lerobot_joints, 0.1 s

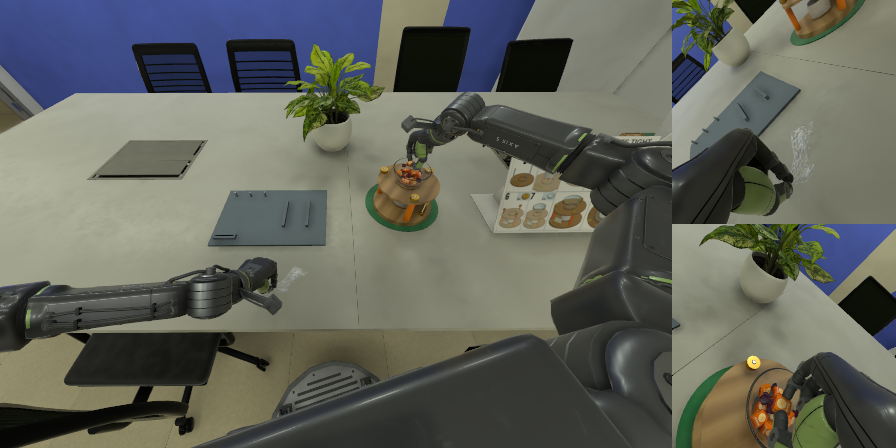R joints 92 63 -94 87 -110 57 -140, 583 -396 196, -1 3 -100, 99 -17 -2, 5, tips 19 32 107, 18 61 109, 7 44 67, -10 42 60, -21 41 54. L joints 77 42 -112 127 24 -57 77, 380 75 44, 0 0 -100, -86 51 0, 0, tips 11 -45 123, 17 -56 127, 6 -45 63, -11 -43 56, -22 -42 51. Torso joints 392. Base. Head -16 50. Camera 97 -23 606, 61 -17 -77, -27 -96 0
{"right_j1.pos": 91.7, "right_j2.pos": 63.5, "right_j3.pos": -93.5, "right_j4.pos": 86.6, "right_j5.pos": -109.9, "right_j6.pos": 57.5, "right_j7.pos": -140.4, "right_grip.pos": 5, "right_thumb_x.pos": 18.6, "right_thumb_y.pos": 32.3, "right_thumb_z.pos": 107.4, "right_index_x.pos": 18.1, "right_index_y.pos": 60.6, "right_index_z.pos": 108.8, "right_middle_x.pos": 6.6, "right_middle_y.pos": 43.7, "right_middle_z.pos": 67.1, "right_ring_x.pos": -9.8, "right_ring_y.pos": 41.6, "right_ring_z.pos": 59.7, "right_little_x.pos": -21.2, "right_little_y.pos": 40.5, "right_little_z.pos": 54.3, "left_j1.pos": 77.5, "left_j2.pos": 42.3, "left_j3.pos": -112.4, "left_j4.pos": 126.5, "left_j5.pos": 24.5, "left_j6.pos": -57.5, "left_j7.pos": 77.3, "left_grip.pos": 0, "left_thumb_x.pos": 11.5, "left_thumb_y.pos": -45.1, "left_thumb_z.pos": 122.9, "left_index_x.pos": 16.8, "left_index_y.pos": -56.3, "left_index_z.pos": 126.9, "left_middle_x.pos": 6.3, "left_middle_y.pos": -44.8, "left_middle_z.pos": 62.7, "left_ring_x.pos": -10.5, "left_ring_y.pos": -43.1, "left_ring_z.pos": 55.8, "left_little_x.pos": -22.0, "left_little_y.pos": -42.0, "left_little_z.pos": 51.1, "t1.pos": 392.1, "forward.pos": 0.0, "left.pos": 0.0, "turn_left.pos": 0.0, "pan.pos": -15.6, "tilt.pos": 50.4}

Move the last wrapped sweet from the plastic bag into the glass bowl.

{"right_j1.pos": 92.3, "right_j2.pos": 61.4, "right_j3.pos": -93.4, "right_j4.pos": 81.1, "right_j5.pos": -110.4, "right_j6.pos": 58.6, "right_j7.pos": -141.7, "right_grip.pos": 0, "right_thumb_x.pos": 17.7, "right_thumb_y.pos": 36.7, "right_thumb_z.pos": 105.5, "right_index_x.pos": 18.9, "right_index_y.pos": 56.2, "right_index_z.pos": 106.7, "right_middle_x.pos": 6.6, "right_middle_y.pos": 43.7, "right_middle_z.pos": 67.6, "right_ring_x.pos": -9.8, "right_ring_y.pos": 41.5, "right_ring_z.pos": 59.6, "right_little_x.pos": -20.9, "right_little_y.pos": 40.7, "right_little_z.pos": 53.9, "left_j1.pos": 74.6, "left_j2.pos": 43.8, "left_j3.pos": -113.3, "left_j4.pos": 128.9, "left_j5.pos": 20.6, "left_j6.pos": -58.9, "left_j7.pos": 78.4, "left_grip.pos": 0, "left_thumb_x.pos": 18.8, "left_thumb_y.pos": -72.5, "left_thumb_z.pos": 108.6, "left_index_x.pos": 22.7, "left_index_y.pos": -19.1, "left_index_z.pos": 107.8, "left_middle_x.pos": 6.3, "left_middle_y.pos": -44.6, "left_middle_z.pos": 62.8, "left_ring_x.pos": -10.8, "left_ring_y.pos": -43.4, "left_ring_z.pos": 55.6, "left_little_x.pos": -21.5, "left_little_y.pos": -41.9, "left_little_z.pos": 51.0, "t1.pos": 392.1, "forward.pos": 0.0, "left.pos": 0.0, "turn_left.pos": 0.0, "pan.pos": -15.6, "tilt.pos": 50.4}
